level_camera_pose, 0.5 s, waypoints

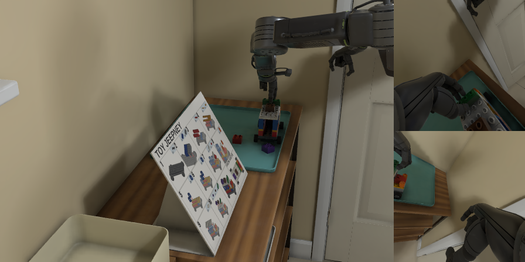R 524 593 1823, 0 100 0, -58 0 82, 40, tips 13 3 97, 13 75 98, 5 37 62, -8 34 55, -18 33 50. L 259 658 1731, 2 100 1, -25 1 -97, 15, tips 14 -26 105, 21 -54 105, 6 -54 105, -9 -36 47, -18 -35 43. Base. Camera 1570, 0 41 91, 100 1 0
R631648706500600500442500582040t500500500i500500500m500500500r500500500l500500500 L565664683502600501475501403015t500500500i500500500m500500500r500500500l500500500 B500500500

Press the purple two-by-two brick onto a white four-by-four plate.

Rt501500500i501500500r500500501 L561658660501600500522500402041t499514500i499488500m499488500r501502507l500502504
